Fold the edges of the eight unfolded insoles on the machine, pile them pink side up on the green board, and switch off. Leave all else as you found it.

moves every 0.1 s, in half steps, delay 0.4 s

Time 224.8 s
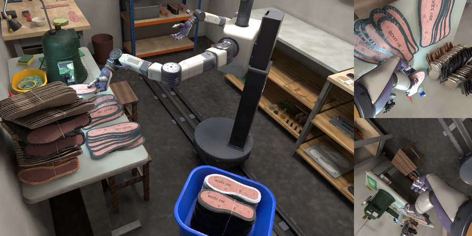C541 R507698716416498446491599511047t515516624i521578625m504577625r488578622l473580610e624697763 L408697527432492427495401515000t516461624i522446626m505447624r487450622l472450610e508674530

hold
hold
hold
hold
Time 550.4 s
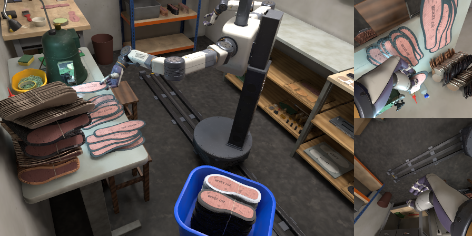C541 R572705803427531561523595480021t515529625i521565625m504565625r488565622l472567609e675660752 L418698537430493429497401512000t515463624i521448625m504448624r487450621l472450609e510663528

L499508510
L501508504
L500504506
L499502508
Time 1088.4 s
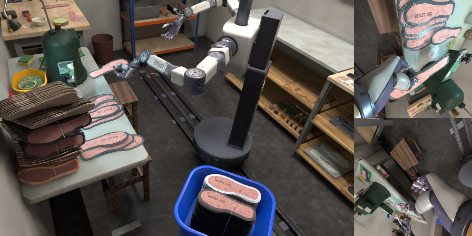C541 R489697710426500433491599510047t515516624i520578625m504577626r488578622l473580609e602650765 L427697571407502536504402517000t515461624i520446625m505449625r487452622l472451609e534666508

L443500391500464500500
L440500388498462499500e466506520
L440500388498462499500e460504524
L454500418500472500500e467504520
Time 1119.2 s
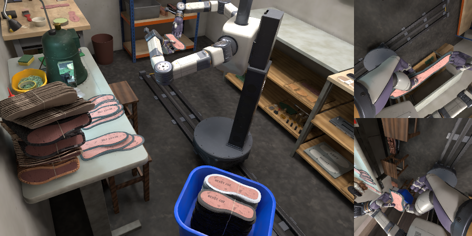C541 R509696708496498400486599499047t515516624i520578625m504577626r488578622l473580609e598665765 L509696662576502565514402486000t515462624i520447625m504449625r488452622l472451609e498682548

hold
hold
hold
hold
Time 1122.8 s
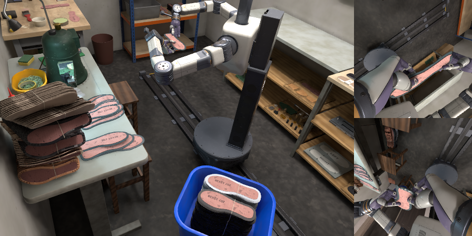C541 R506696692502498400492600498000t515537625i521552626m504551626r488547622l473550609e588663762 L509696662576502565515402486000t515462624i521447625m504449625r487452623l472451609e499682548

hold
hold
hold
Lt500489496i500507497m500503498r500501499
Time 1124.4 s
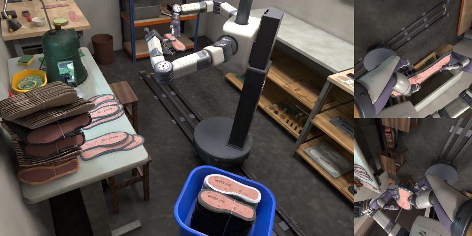C541 R506696692502498400492600498000t515537625i520552626m504550626r488547622l473549609e589663762 L509696662576502565514402486037t515480624i521427625m504429625r487425623l472425609e499682548

hold
L497500497
L479500482
L459498465
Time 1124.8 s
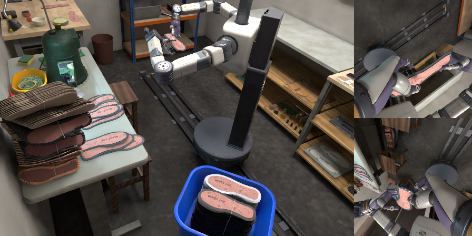C541 R506696692502498400491600498000t515537625i520552626m504550626r488547622l473549609e589663762 L509696662576502565514402486040t515480624i521426625m504426625r488425621l472424609e499682548

L449498451
L452498443
L459500431
L466500420
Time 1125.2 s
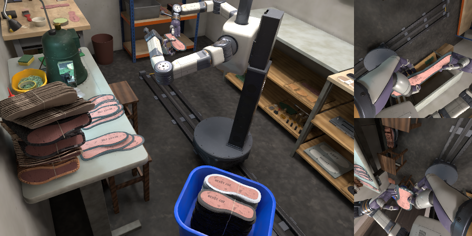C541 R506696693502498400491600498000t515537625i520552626m504550626r488547622l473549609e588663762 L507696661576502565515402486040t515480624i521426625m504426625r488425621l472424609e499682547

L473500408
L476500398
L477498397
L479500402
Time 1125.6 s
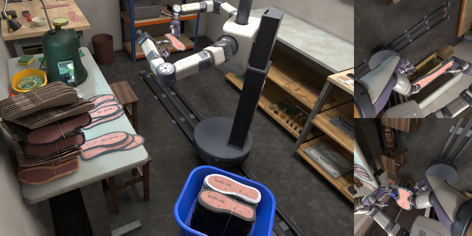C541 R506696693502498400491600498000t515537625i520552626m504550626r488547622l473549609e589663762 L497696648576502565515402486040t515480624i521426625m504426625r488425621l472424609e504680538

L486500436
hold
hold
hold
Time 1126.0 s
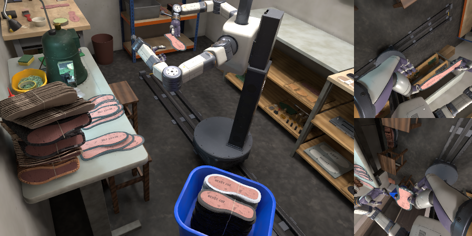C541 R506696692502498400491600498000t515537625i520552626m504550626r488547622l473549609e589663762 L493696630576502565515402486040t515480624i521426625m504426625r488425621l472424609e510678528

hold
Rt500515495m501495498
hold
B500500503
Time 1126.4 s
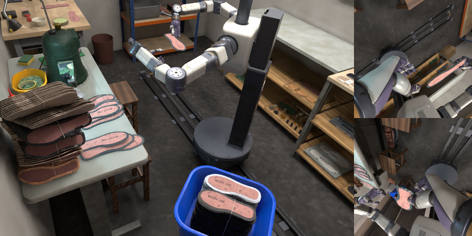C541 R506696693502498400492600498000t515537625i520552626m504550626r488547622l473549609e589663762 L491696622576502565515402486040t515480624i521426625m504426625r488425621l472424609e513677525

B499500508
B499501513
B499501519
B498501525
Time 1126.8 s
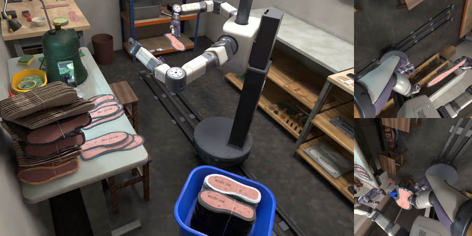C541 R506696692502498400491600498000t515537625i520552626m504551626r488547622l473549609e589663762 L491696622576502565515402486040t515480624i521426625m504426625r488425621l472424609e513677525

B498502530
B498502535
B497502540
B496503545
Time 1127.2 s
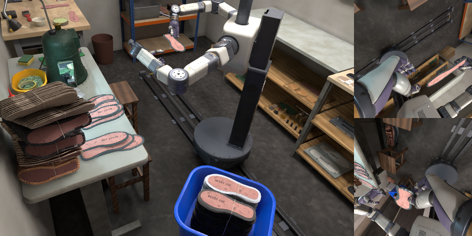C541 R504696687507498400492600498000t515537625i520552626m504551626r488547622l473549609e581663759 L491696616573502568515402486040t515480624i521426625m504426625r488425621l472424609e520677519

B496504550
B496504554
B496505559
B496506563
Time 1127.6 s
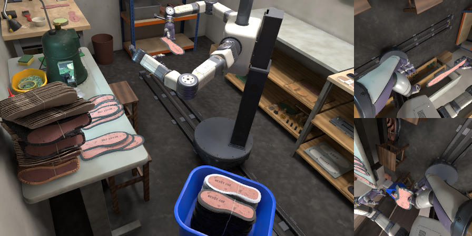C541 R499696676516498401492600497000t515537625i520552626m504551626r488547622l473549609e571663755 L493696604566502575516402488040t515480624i521426625m504426625r488425621l472424609e529677510

B495506568
B494507570
B495508574
Ri500492497m500493497 B496509576
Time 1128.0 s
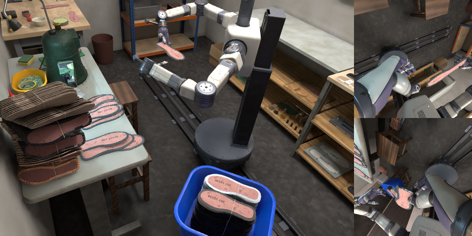C541 R493696651534498406493600496000t515537625i520552626m504551626r488547622l473549609e546663740 L500696580552502586518402491040t515480624i521426625m504426625r488425621l472424609e556677492

B496510579
B495511582
B495512584
B497512585
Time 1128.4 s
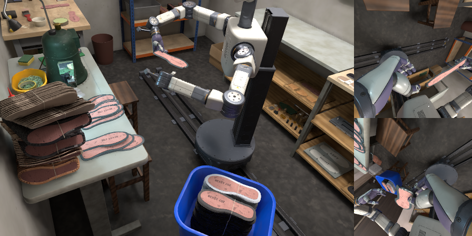C541 R492696621553498415494600494000t515537625i520552626m504551626r488547622l473549609e524663719 L514696553532502595520402495040t515480624i521426625m504426625r488425621l472424609e587677478

B498512586
B498513587
B499513587
B500514589
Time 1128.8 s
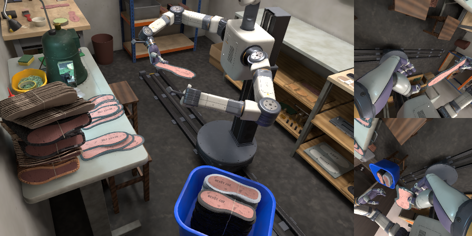C541 R497696586572498430495600493000t515537625i521551626m503550626r488547622l473549609e505663688 L536696525509502600521402500040t515480624i521426625m504426625r488425621l472424609e625677470

B501513589
L500500500 B502513588
B502513587
B503512586
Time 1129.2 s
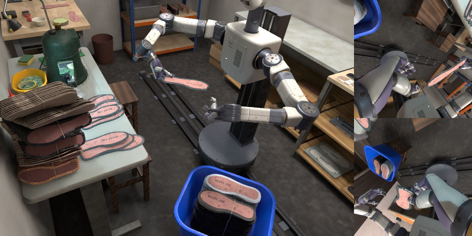C541 R511696550587498451497600492000t515537625i521551626m503550626r488547622l473549609e492663651 L564696501483502598520402505040t515480624i521426625m504426625r488425621l472424609e664677471

B504511584
B504511582
B504510578
B505509577
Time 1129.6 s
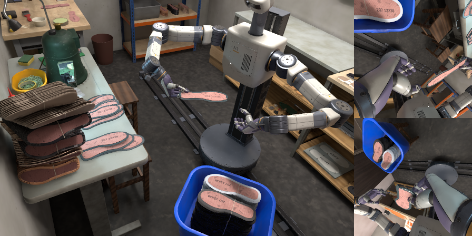C541 R533696518597498475499600491000t515537625i521551626m503550626r488547622l473549609e488663611 L596696484458502591518402510040t515480624i521426625m504426625r488425621l472424609e701677481

B505508573
B505507570
B505506567
B505505564
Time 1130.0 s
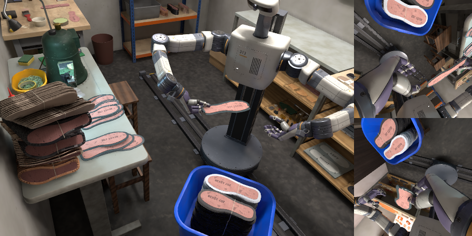C541 R555696496600498496501600492000t515537625i521551626m503550626r488547622l473549609e491663583 L624696477440502580515402514040t515480624i521426625m504426625r488425621l472424609e724677493

B505505560
B504504554
B504503550
Rt502515495m501493496 B503502546
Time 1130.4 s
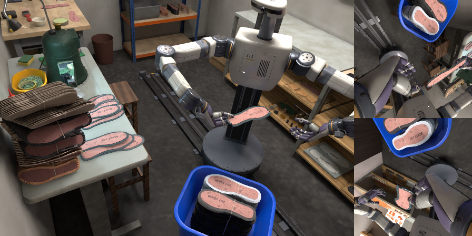C541 R583696479598498520503600492000t515537625i521551626m503550626r488547622l473549609e502663544 L655696476423502564512402517040t515480624i521426625m504426625r488425621l472424609e750677517

B503502540
B502502536
B502502531
B502501525
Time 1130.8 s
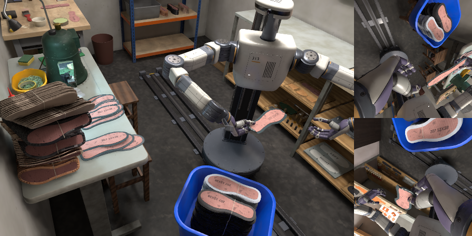C541 R602696471594499533504600493000t515537625i521551626m503550626r488547622l473549609e510663528 L673696478415502552509402518040t515480624i521426625m504426625r488425621l472424609e759677530

B502501519
B501501513
B501500508
hold
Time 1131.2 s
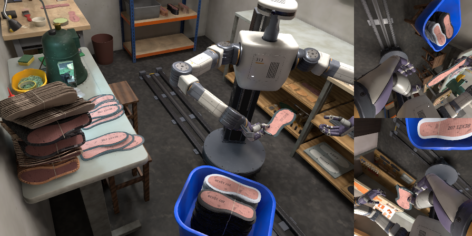C541 R617696468590499544505600493000t515537625i521551626m504550626r488547622l473549609e521663512 L687696483409502542507402519040t515480624i521426625m504426625r488425621l472424609e767677546

hold
hold
hold
hold
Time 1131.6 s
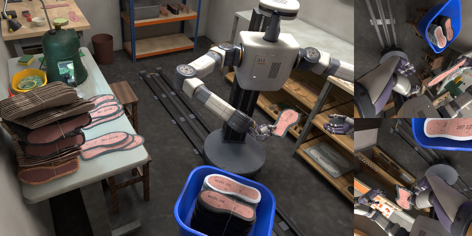C541 R622696467588499547505600493000t515537625i521551626m504550626r488547622l473549609e523663508 L691696485408502538506402519040t515480624i521426625m504426625r488425621l472424609e768677549

R483500494500522500500
R464502488500544500500
R448500484500558500500
R442500484500558500500
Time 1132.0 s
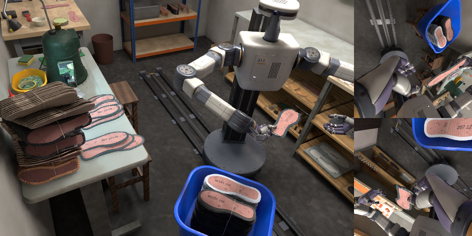C541 R622696467588498547505600493000t515537625i521551626m504550626r488547622l473549609e523663508 L691696485408502538506402519040t515480624i521426625m504426625r488425621l472424609e768677549

R435500480500560500500
R429502478500558500500e447484575
R421500479501558498500
R414502481501558498500
